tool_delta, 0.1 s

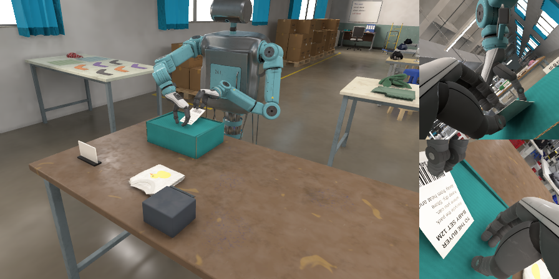R -119 477 1229, -3 100 -5, 83 0 -56, 26, tips 15 26 124, 20 68 125, 4 68 126. L -46 440 1330, -41 68 -61, 38 73 56, 18, tips 15 -29 124, 21 -62 125, 4 -62 125. Base. Camera 1395, 1 42 91, 100 -3 0

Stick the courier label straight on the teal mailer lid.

R499499502500500500502t499498500i501502500m500500500 L500500502500500500498t500499500i500500500m500500500 B500500500
